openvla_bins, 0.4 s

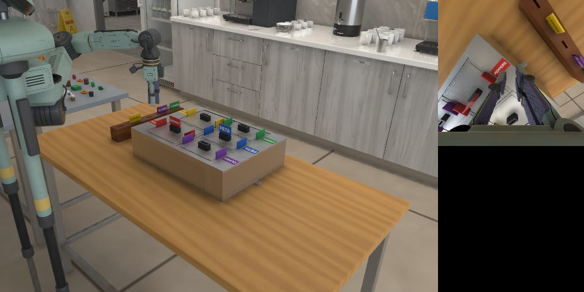R -264 -182 1588, -2 90 45, 0 -45 90, 18. Base. Camera 750, 2 -90 -44

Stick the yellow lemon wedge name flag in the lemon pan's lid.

83 121 182 129 49 90 38 128 128 128
